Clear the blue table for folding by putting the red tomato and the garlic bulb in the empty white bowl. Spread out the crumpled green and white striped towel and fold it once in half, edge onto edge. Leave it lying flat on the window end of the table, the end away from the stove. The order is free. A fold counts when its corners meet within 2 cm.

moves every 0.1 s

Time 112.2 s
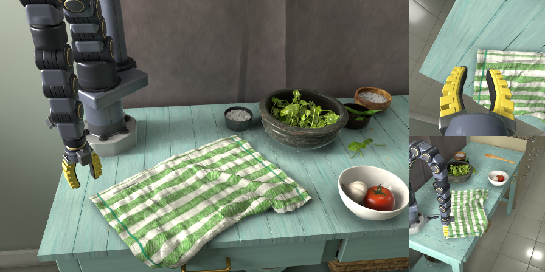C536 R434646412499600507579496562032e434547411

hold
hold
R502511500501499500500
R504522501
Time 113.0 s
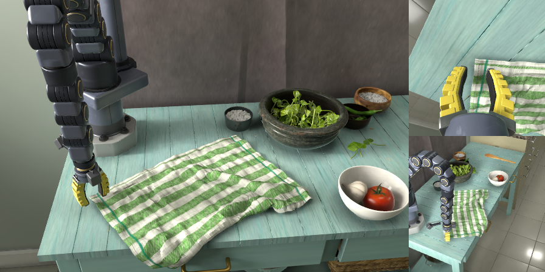C536 R436662413499600508577495564032e437561403

R501515500
R500512500499500500468
R500506500
R501504500500499500500
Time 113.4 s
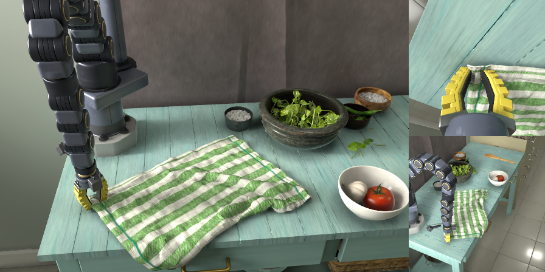C536 R436665413499600507576496564003e437566402

hold
hold
R500503501501499500500
hold
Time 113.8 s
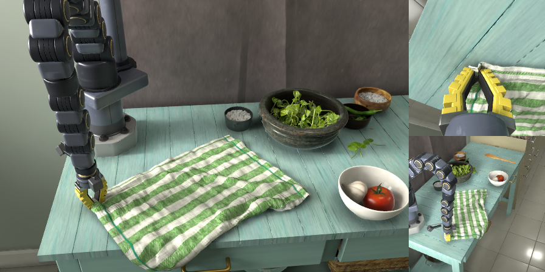C536 R436665413499600508575496565000e437566402

R500503501500499500500
R500502501500498500500
hold
hold
hold
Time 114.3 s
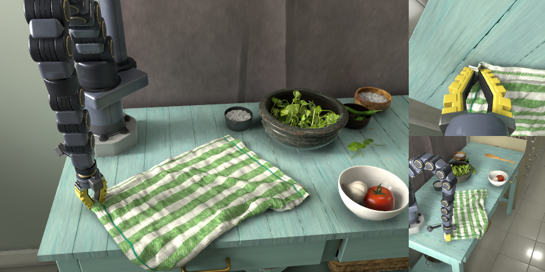C536 R436665413499600507574496567000e437566402

hold
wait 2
R494498502501501499500
R486494503501502499500
R481493504501502500500
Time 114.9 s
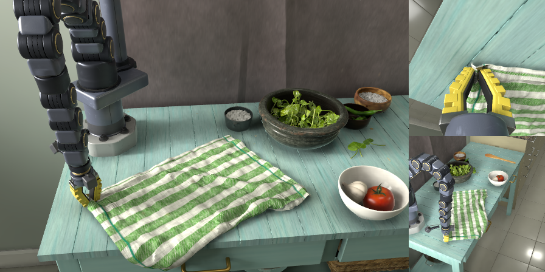C536 R433664414500600508575495566000e433565402

R478494504501501500500
R475496503501501499500
R472498504
R470498504500500499500
